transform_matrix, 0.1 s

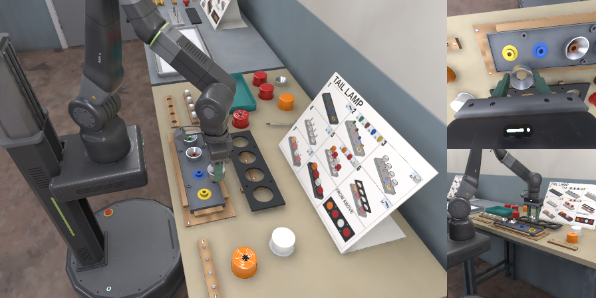R 373 -280 88, 0 0 -100, 0 100 0, 50. Base. Camera 236 -892 760, 18 70 -69, 97 -25 0
matrix: -1.000 0.005 0.000 0.373 0.005 1.000 0.000 -0.280 0.000 0.000 -1.000 0.088; gripper: 0.050
base: 0.000 0.000 0.000

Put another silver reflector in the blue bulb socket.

matrix: -1.000 0.005 -0.003 0.344 0.005 1.000 0.005 -0.244 0.003 0.005 -1.000 0.083; gripper: 0.045
